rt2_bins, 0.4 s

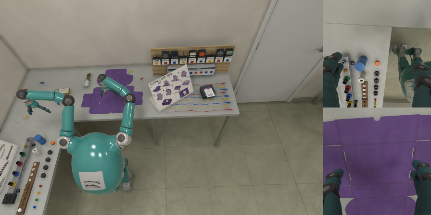R 562 -56 134, -1 0 -100, 0 100 0, 126, tips 0 -75 146, 12 74 147, -12 74 147. L 300 436 288, 0 0 -100, 0 -100 0, 126, tips 0 75 145, 12 -74 147, -12 -74 147. Base. Camera -598 -571 1646, 55 2 -83, -2 -100 -4

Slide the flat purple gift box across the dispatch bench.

0 176 112 76 127 128 130 0 128 128 128 128 128 128 128 128 128 128 128 128 128 128 128 0 128 128 128 128 128 128 128 128 128 128 128 128
